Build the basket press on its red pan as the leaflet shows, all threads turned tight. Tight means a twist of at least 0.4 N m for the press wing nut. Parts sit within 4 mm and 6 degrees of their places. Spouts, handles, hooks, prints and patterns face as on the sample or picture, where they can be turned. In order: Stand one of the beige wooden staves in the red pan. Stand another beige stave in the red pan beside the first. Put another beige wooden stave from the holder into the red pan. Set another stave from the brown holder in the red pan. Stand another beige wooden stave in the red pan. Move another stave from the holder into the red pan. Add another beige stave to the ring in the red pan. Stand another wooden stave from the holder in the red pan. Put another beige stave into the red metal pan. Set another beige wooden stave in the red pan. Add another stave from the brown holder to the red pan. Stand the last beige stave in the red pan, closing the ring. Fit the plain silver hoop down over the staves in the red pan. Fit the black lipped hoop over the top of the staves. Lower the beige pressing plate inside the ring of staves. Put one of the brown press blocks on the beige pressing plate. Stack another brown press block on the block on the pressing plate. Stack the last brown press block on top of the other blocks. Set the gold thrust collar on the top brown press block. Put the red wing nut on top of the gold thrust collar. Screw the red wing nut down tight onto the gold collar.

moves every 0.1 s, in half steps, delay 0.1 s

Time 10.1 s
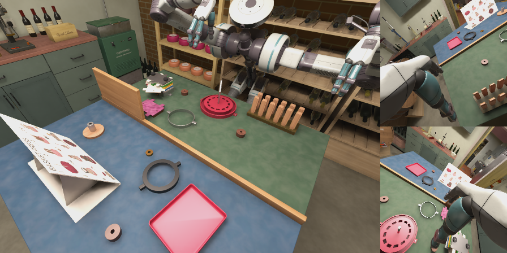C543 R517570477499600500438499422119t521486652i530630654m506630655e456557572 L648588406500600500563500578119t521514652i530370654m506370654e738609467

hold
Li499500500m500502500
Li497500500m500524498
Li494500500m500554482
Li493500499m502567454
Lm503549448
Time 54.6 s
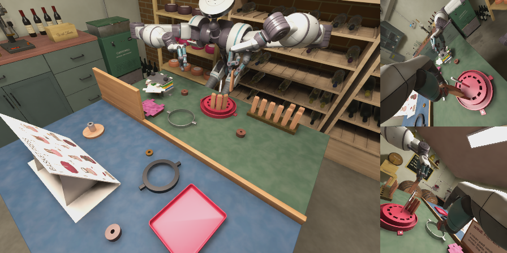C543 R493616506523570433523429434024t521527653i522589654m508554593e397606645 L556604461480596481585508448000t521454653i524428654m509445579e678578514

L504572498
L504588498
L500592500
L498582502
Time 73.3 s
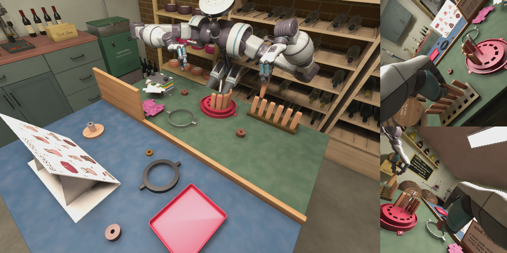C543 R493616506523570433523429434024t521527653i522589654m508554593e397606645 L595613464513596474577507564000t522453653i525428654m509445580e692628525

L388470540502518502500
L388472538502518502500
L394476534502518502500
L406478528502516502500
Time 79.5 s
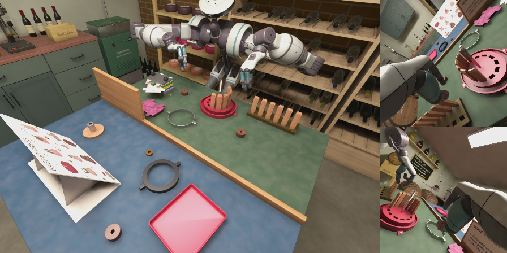C543 R493616506523570433523429434024t521527653i522589654m508554593e397606645 L582625459514596478564508577007t521461653i524422655m509446587e691622522

L554512456500476496500
L536508470500482496500m500500503
L518506484
L506502494m499500503
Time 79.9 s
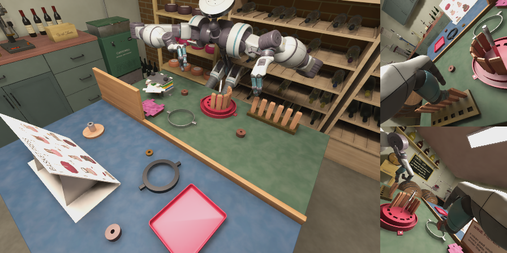C543 R493616506523570433523429434024t521527653i522589654m508554593e397606645 L591627452519596481553507584007t521461653i524422655m509446591e691624523

hold
hold
L498512502
L496526504e506508508
L498534504
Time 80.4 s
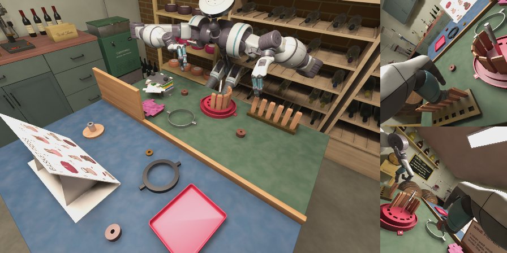C543 R493616506523570433523429434024t521527653i522589654m508554593e397606645 L591628452519596480553507584007t521461653i524422655m508446592e691625523

L500534502t501499500i500501500
L500532500t500496500i500504500
L500528500
L500516500t500496500i500504500
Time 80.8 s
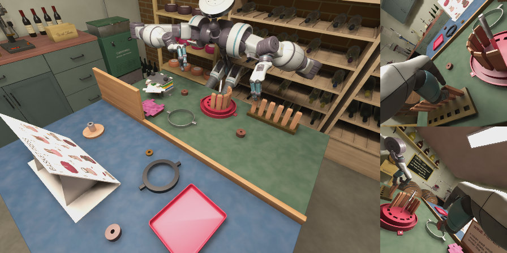C543 R493616506523570433523429434024t521527653i522589654m508554593e397606645 L591635453519596480553507584006t521460653i524423655m508446592e692628525

L500506500t500496500i500504500
Li500504500
Lt500499500
L498496500t501495498i501506498m500500499
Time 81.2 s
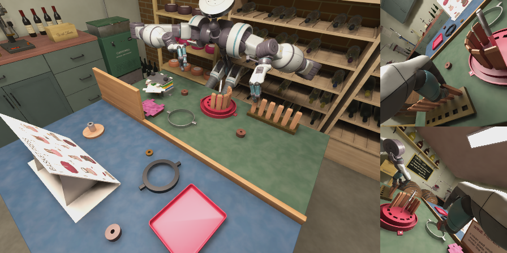C543 R493616506523570433523429434024t521527653i522589654m508554593e397606645 L591637453519596480553507584000t521456653i524427655m508446592e692629526

L496480502t501488496i502512496m501500496
L492460506t502482493i503517493
L478438520t502483494m500500496
L460422534t502483495i503517494m500500496
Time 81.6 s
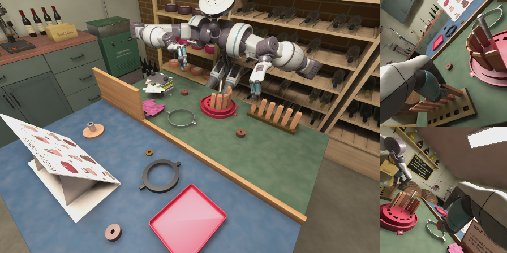C543 R493616506523570433523429434024t521527653i522589654m508554593e397606645 L589631453519596480553507584000t521455652i524429654m509446589e691624523

L448410544t502483495m500500496
L440406548m500500496
L436410552m500500496
L430418556
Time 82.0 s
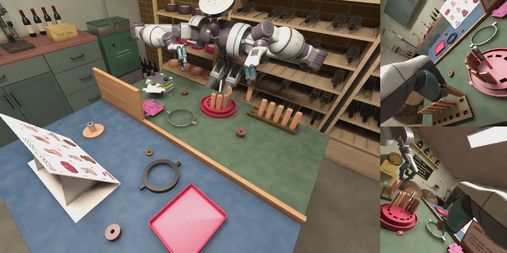C543 R493616506523570433523429434024t521527653i522589654m508554593e397606645 L578613463519596480553507584000t521454653i524429655m509446584e686600517

L422434564500498502500m500500496
L416452570e452382486
L418472568e448400486
L426490560m500498498
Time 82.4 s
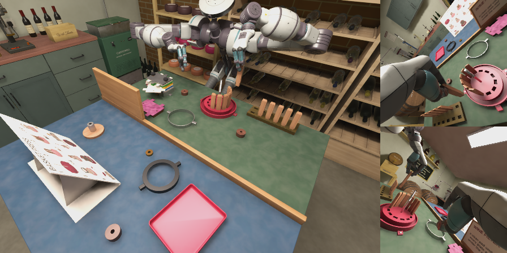C543 R493616506523570433523429434024t521527653i522589654m508554593e397606645 L562601476519596480553507585000t521454653i524429655m509446580e676576514

L450512538
L476526520
L496524506
hold
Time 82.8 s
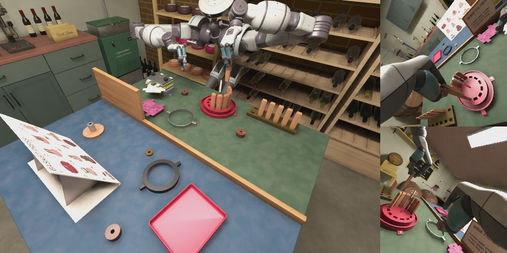C543 R493616506523570433523429434024t521527653i522589654m508554593e397606645 L553604484520596480553507585000t521454653i524429655m509444578e671569512

hold
hold
hold
hold
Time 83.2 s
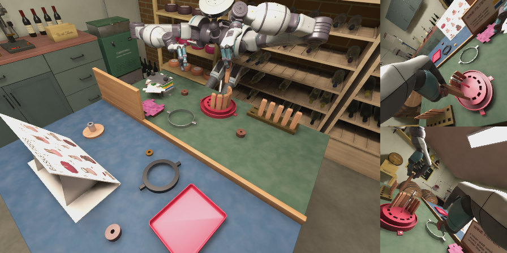C543 R493616506523570433523429434024t521527653i522589654m508554593e397606645 L553604484519596481553507585000t521454653i524429655m509444578e672569512

L500522498498498502500
L500546498496496506500
L500574498
L502588498
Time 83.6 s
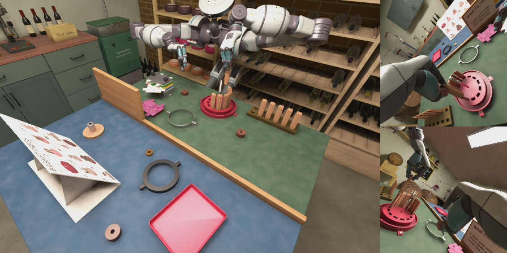C543 R493616506523570433523429434024t521527653i522589654m508554593e397606645 L553610483517596479551509586000t521454653i524429655m509444578e673574512

L502590500
L500580502
L500556502
L500536500
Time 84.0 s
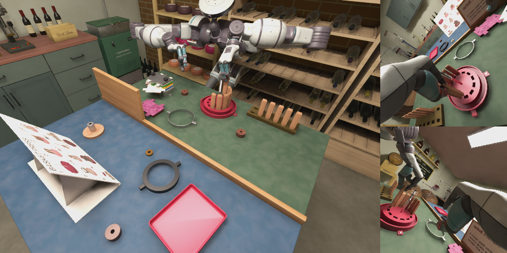C543 R493616506523570433523429434024t521527653i522589654m508554593e397606645 L554628483517596480551509586000t521454653i524429655m509444578e674579510

L500522500
L500518500
L500512500
hold
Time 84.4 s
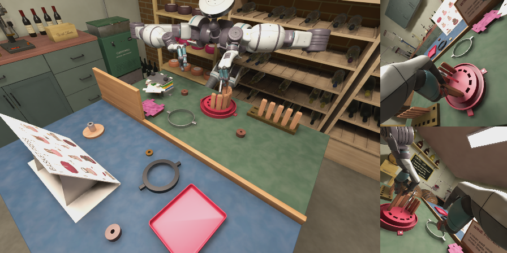C543 R493616506523570433523429434024t521527653i522589654m508554593e397606645 L554632483517596479551509586000t521454653i524429655m509444578e674581510

Lt504484494
hold
Lt504480492i504521491m500501501
L500504500t505469487i506531485
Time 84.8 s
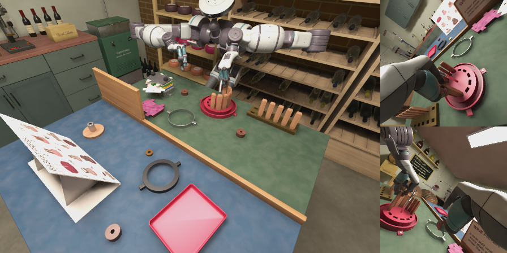C543 R493616506523570433523429434024t521527653i522589654m508554593e397606645 L554633483517596479551509586000t522454652i525429655m509444578e674581510

L500510500t505468486i506532484e498510496
L500512500t505467486i505533484
L500512498
L500512498
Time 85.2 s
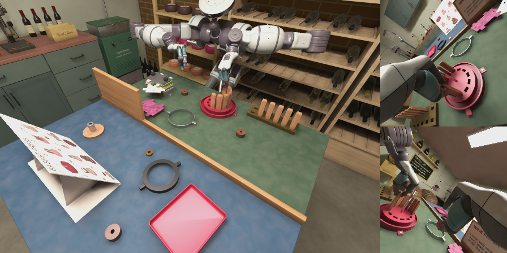C543 R493616506523570433523429434024t521527653i522589654m508554593e397606645 L554634483517596479551509586000t521454652i525430654m509445579e674582509

L500514500
L500514500
L500512500
L500508500
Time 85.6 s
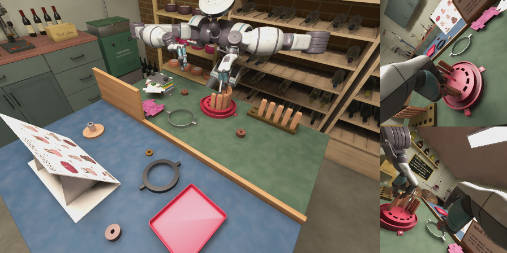C543 R493616506523570433523429434024t521527653i522589654m508554593e397606645 L554637483517596479551509586000t521453652i525429655m509445579e674583509

L500510500
hold
L500512498
L500502498
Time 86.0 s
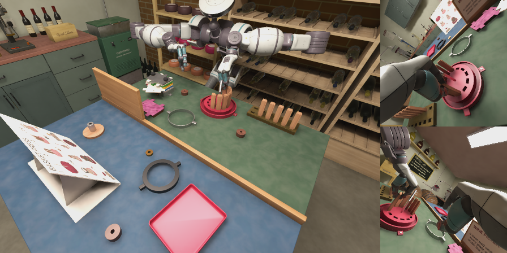C543 R493616506523570433523429434024t521527653i522589654m508554593e397606645 L553637483517596479551510586000t521453652i525429655m509445579e674583509

hold
hold
L500502500
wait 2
L500500500t504482493i503519492
Lt500498500i500502500
Lt500501500i500499500
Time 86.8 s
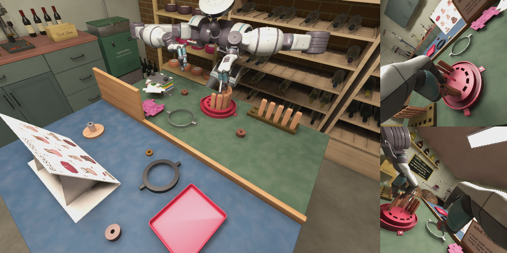C543 R493616506523570433523429434024t521527653i522589654m508554593e397606645 L554637483517596479551509586000t521454653i525428655m509445579e674583509

hold
Lt500500499i500500499
L500496500t501500500i500500499
L500480500t501504500i500496500
L502458498t501507500i499494500m500500502
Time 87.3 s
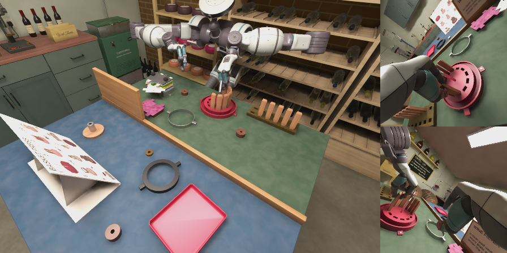C543 R493616506523570433523429434024t521527653i522589654m508554593e397606645 L554636483517596480551509586001t521456653i525426655m509445579e674583509

L516434488m500501509
L536426472500500498500i499498500m500501511
L562450448t499501500
L584484430502502498500m500500505
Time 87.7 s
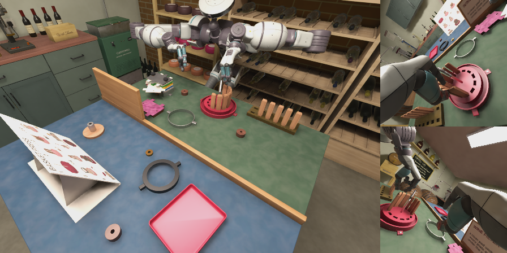C543 R493616506524570433523429434024t521527653i522589654m508554593e397606645 L558623479517596479551509585009t522463653i524421655m509446588e679587513

L598508420t500500501
L600514418502502498500m500500502
L598516418
L594516420500502496500e524596532
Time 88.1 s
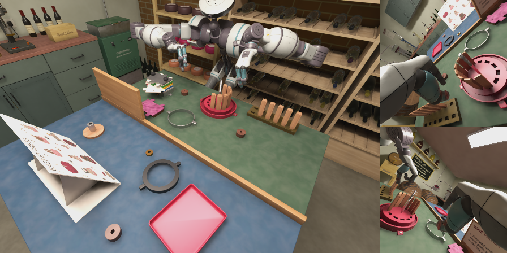C543 R493616506523570433523429434024t521527653i522589654m508554593e397606645 L578624463517597481553508585009t521463653i524421655m509446592e689614520

L588514426
L580512434
L560508450500500498500
L540506466
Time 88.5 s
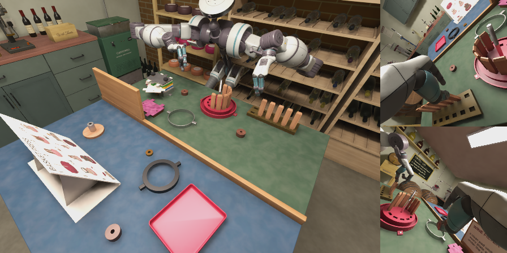C543 R493616506523570433523429434024t521527653i522589654m508554593e397606645 L595626448518597481553507584009t521463654i524421655m509446592e692627525

L518502484
L506500494498500498500
hold
hold
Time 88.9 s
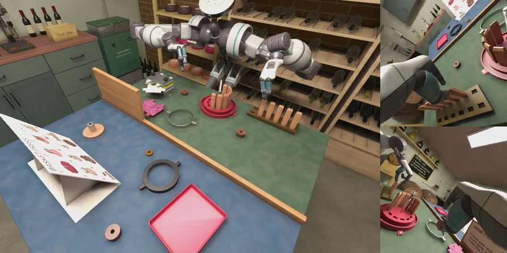C543 R493616506523570433523429434024t521527653i522589654m508554593e397606645 L599627445518596480554507584009t521463654i524421655m509446592e692629525

L498514504
L498526504
L498536504
L500534500498500498500t500497500i500501500
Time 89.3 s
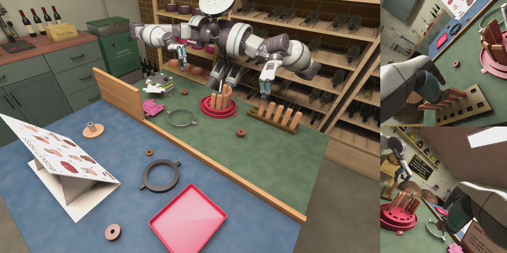C543 R493616506523570433523429434024t521527653i522589654m508554593e397606645 L599630446519596480554507584009t521463654i524421655m509446592e693631526

L500532500t500494500i500504500
L500526500500500500500
L500518500t500494500i500504500
Lt500495500i501504500
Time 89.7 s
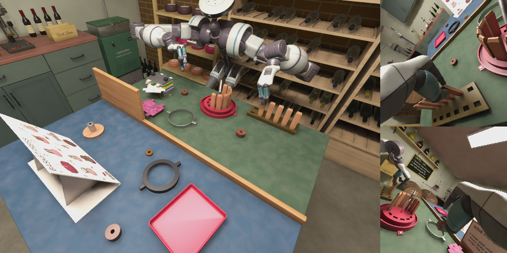C543 R493616506523570433523429434024t521527653i522589654m508554593e397606645 L599636446519596480554507584002t522457654i524425655m509446592e693635528

Lt500495500i501504500
Lt500497499i500503499
L500496502t501491497i501509497m500500498
L498478502500498500500t501484494i502516494m500501496
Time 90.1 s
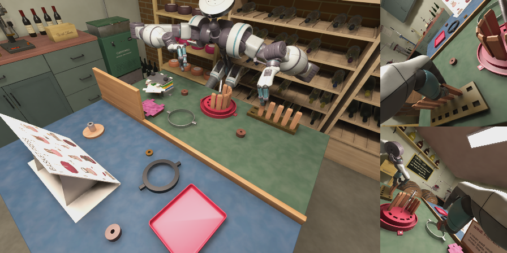C543 R493616506523570433523429434024t521527653i522589654m508554593e397606645 L599637446519596480554507584000t522455654i524427655m509446592e693635528

L492456506t502482493i503517494
L476430516500494500500t502482493i503518493m500500496
L460414530500488500500m500500496
L440410546500482500500m500500496
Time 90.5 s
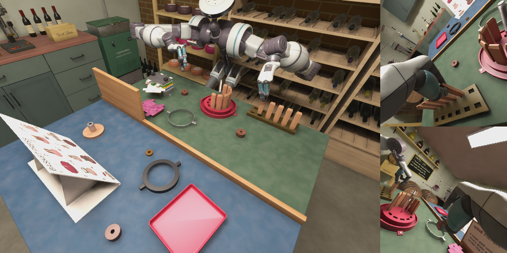C543 R493616506523570433523429434024t521527653i522589654m508554593e397606645 L596626448520596481551507586000t522453653i524428654m509446588e691623523

L424414556500480500500m500500496
L416420562500478500500
L414426564500476500500i503517494m500500496
L410438568500474500500e434338472
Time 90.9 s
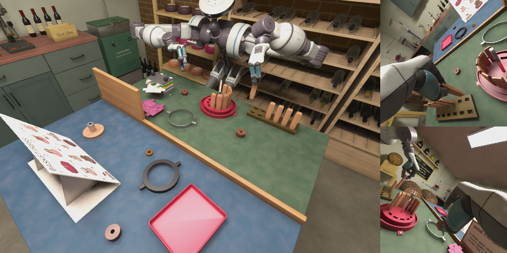C543 R493616506523570433523429434024t521527653i522589654m508554593e397606645 L581609460523596484538507592000t522453653i524428654m509446583e683592515

L406450570500474500500e418344476
L400468574502472500500m500499498
L400482574502472502500
L404492570500474502500e392366498
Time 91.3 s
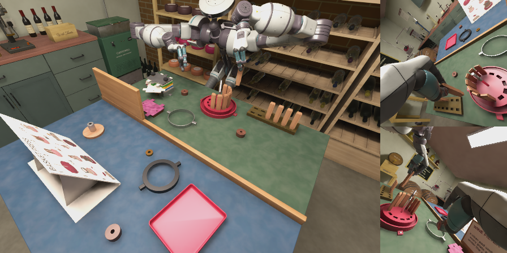C543 R493616506523570433523429434024t521527653i522589654m508554593e397606645 L561601475526596489519506598000t522453653i524428654m509446580e664560511

L418500562500478500500e398380510
L444516542502484500500e426422508
L472528520502490502500
L492526504
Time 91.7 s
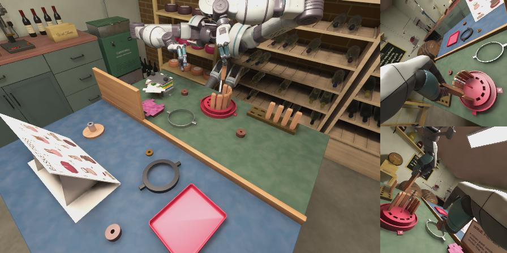C543 R493616506524570433523429434024t521527653i522589654m508554593e397606645 L546602486528596493505506600000t522453653i524428654m509445579e648543512

hold
hold
hold
hold
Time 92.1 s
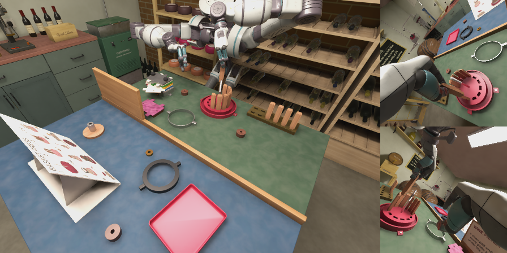C543 R493616506523570433523429434024t521527653i522589654m508554593e397606645 L546605486527596493504506600000t522453653i524428654m509445579e648543512

hold
hold
hold
L502512502496496500500e496484510
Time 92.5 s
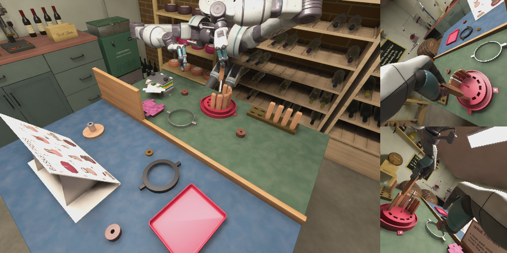C543 R493616506523570433523429434024t521527653i522589654m508554593e397606645 L546605486527596493504506600000t522453653i524428654m509445579e648543512

L504530502492492500500e488472516
L502552500492494500500e486484504
L500570500
L500582498
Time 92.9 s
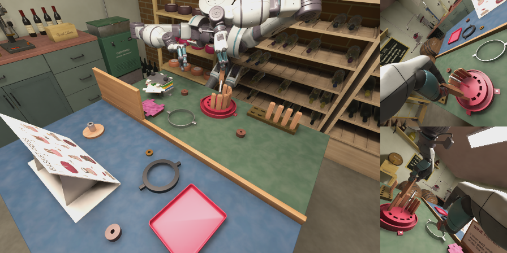C543 R493616506523570433523429434024t521527653i522589654m508554593e397606645 L546612487527596490500510599000t522453653i524428654m509445579e645541512

L502580498
L500568500
L500552502
L500534500
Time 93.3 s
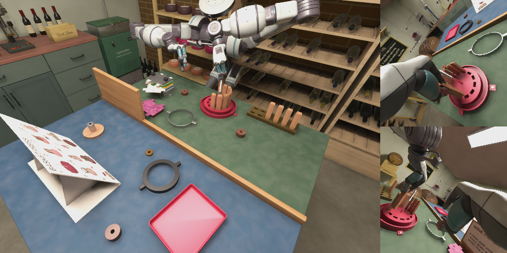C543 R493616506523570433523429434024t521527653i522589654m508554593e397606645 L547628486527596490500510600000t522453653i524428654m509445579e642544508

L500522500
L500516500
L500516500
hold
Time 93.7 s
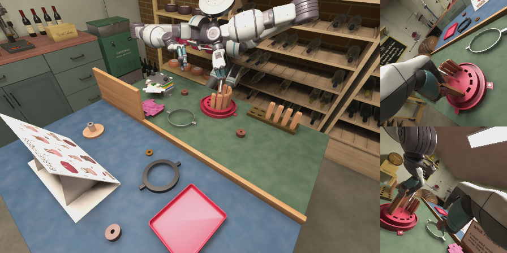C543 R493616506523570433523429434024t521527653i522589654m508554593e397606645 L547632486527596490500510599000t522453653i524428654m509445579e641545507

hold
hold
L500502500t505474490i505527489m500499500
L500508500t505468486i506533485
L500512502t506467485i507533484
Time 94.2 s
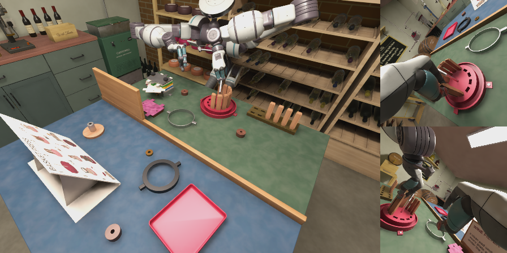C543 R493616506523570433523429434024t521527653i522589654m508554593e397606645 L547633487527596490500510600000t522453653i524428654m509445579e640545507

L502514500
L500512500
L500512500
L500514500
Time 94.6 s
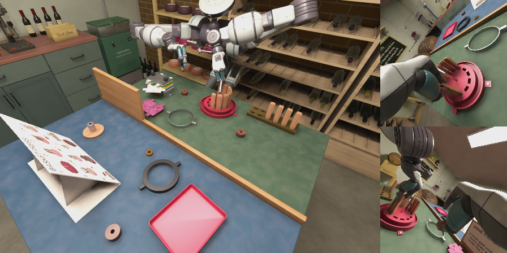C543 R493616506523570433523429434024t521527653i522589654m508554593e397606645 L547636487527596490500510599000t522453653i524428654m509444579e640546506

L500514500
L500512500
L500508500
L502510500
